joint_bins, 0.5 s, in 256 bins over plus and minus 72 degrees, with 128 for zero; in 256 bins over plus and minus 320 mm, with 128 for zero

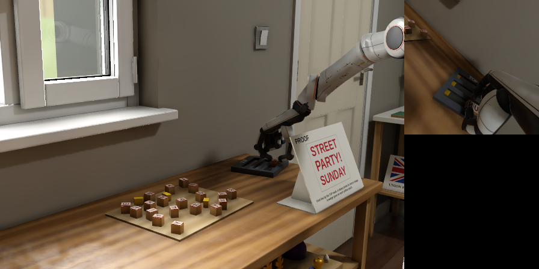R joints 43 34 85 26 47 -79, 628 -392 776, -3 3 -100, 100 -3 -3, 10, tips 26 44 155, 26 87 157, 9 63 90, -14 61 80, -32 59 73. Torso joints 349. Base. Camera 179 1162 1218, 42 -88 -21, -90 -43 1

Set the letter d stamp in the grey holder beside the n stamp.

123 122 130 127 136 121 18 128 128 128 128 129 128 128 128 134 128 127 131 128 127 131 128 128 128 128
